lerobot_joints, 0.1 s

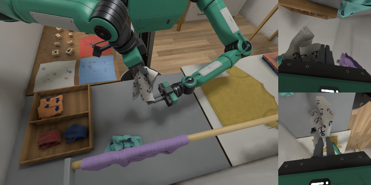R joints 113 56 -99 113 -61 72 -34, 518 -184 361, 0 43 -90, -100 1 0, 10. L joints 61 24 -86 95 -35 10 -83, 566 -154 179, 15 -98 -12, 99 15 -1, 2. Torso joints 651. Base. Camera 826 -283 719, -50 15 -85, 24 97 3
{"right_j1.pos": 112.6, "right_j2.pos": 56.0, "right_j3.pos": -99.3, "right_j4.pos": 113.3, "right_j5.pos": -60.8, "right_j6.pos": 72.2, "right_j7.pos": -34.5, "right_grip.pos": 9, "left_j1.pos": 61.0, "left_j2.pos": 23.9, "left_j3.pos": -86.2, "left_j4.pos": 95.1, "left_j5.pos": -34.9, "left_j6.pos": 9.5, "left_j7.pos": -82.6, "left_grip.pos": 2, "t1.pos": 651.3, "forward.pos": 0.0, "left.pos": 0.0, "turn_left.pos": 0.0}

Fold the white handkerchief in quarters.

{"right_j1.pos": 112.2, "right_j2.pos": 58.0, "right_j3.pos": -99.8, "right_j4.pos": 113.4, "right_j5.pos": -60.3, "right_j6.pos": 71.6, "right_j7.pos": -36.6, "right_grip.pos": 5, "left_j1.pos": 66.1, "left_j2.pos": 26.7, "left_j3.pos": -89.6, "left_j4.pos": 98.0, "left_j5.pos": -34.0, "left_j6.pos": 10.2, "left_j7.pos": -79.4, "left_grip.pos": 0, "t1.pos": 651.4, "forward.pos": 0.0, "left.pos": 0.0, "turn_left.pos": 0.0}
